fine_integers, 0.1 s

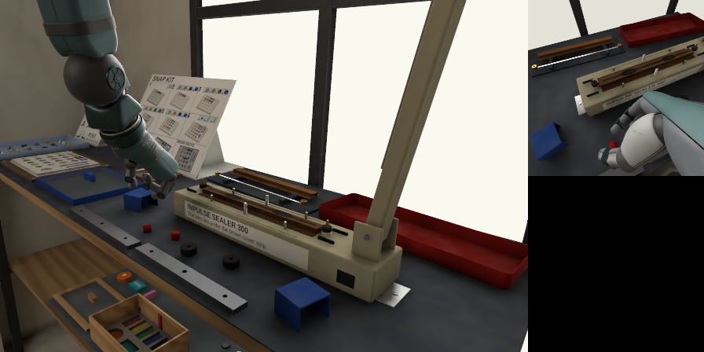R 385 -294 88, 64 18 -75, -28 -85 -45, 16, tips 15 25 124, 15 69 125, 6 44 74. Base. Camera -293 -224 310, 87 -39 -28, -40 -92 3
38488,-29378,8847,-25770,6107,-8784,1584,1510,2534,12443,1502,6854,12540,648,4381,7388,0,0,0

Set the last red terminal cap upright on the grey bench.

38399,-29527,8934,-23646,9945,-5650,1593,1518,2526,12441,1489,6855,12536,637,4308,7350,7,0,6
